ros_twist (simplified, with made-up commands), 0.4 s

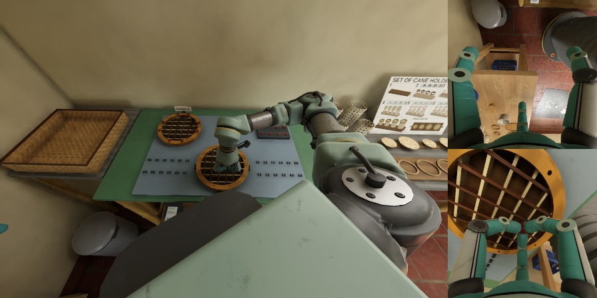R 366 -216 73, 0 0 -100, -85 53 0, 7, tips 0 -11 132, 11 6 132, -10 6 132. L 359 402 317, 0 0 -100, 0 -100 0, 142, tips 0 82 147, 71 -41 147, -71 -41 147. Base. Head -30 53. Camera 89 -37 645, 52 -31 -80, -51 -86 0

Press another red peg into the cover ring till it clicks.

right_twist: {linear: {x: -0.052, y: 0.142, z: -0.022}, angular: {x: 0.00, y: 0.00, z: 0.00}}
right_gripper: {position: 0.000}
right_thumb: {thumb_x: 0.000, thumb_y: 0.000, thumb_z: 0.000}
right_index: {index_x: 0.000, index_y: 0.000, index_z: 0.000}
right_middle: {middle_x: 0.000, middle_y: 0.000, middle_z: 0.000}
left_twist: {linear: {x: 0.000, y: 0.003, z: -0.001}, angular: {x: 0.00, y: 0.00, z: 0.00}}
left_gripper: {position: 0.142}
left_thumb: {thumb_x: 0.000, thumb_y: 0.000, thumb_z: 0.000}
left_index: {index_x: 0.000, index_y: 0.000, index_z: 0.000}
left_middle: {middle_x: 0.000, middle_y: 0.000, middle_z: 0.000}
cmd_vel: {linear: {x: 0.000, y: 0.000}, angular: {z: 0.000}}
head: {pan: 0.00, tilt: 0.00}
